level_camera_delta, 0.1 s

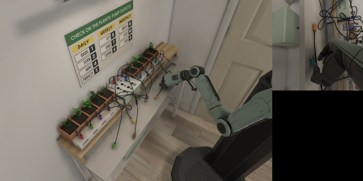R 224 866 900, -9 81 58, -99 1 -16, 13, tips 22 34 129, 23 79 131, 8 53 90, -13 49 80. Base. Camera 884, 0 72 70, 100 0 0

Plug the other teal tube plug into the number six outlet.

R501502500474499495501t500499500i500500500m500500500r500500500 B500500500
